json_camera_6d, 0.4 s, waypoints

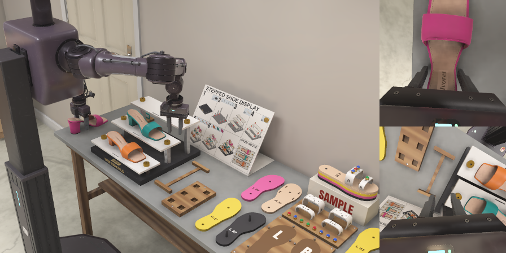R -61 18 1832, -1 88 48, -96 -14 24, 36. L -560 -7 2284, 0 88 47, 75 31 -58, 68. Base. Camera 1106, 1 -88 -48
{"right": {"position": [-0.061, 0.018, 1.832], "rotation": [-0.273, 0.457, -0.846, -0.962, -0.135, 0.238], "gripper": 0.036}, "left": {"position": [-0.560, -0.007, 2.284], "rotation": [0.660, -0.355, 0.662, 0.751, 0.315, -0.580], "gripper": 0.068}, "base": [0.000, 0.000, 0.000]}

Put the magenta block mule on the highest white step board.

{"right": {"position": [-0.061, 0.018, 1.832], "rotation": [-0.273, 0.453, -0.848, -0.962, -0.137, 0.236], "gripper": 0.036}, "left": {"position": [-0.560, -0.007, 2.284], "rotation": [0.655, -0.359, 0.665, 0.755, 0.317, -0.574], "gripper": 0.061}, "base": [0.000, 0.000, 0.000]}
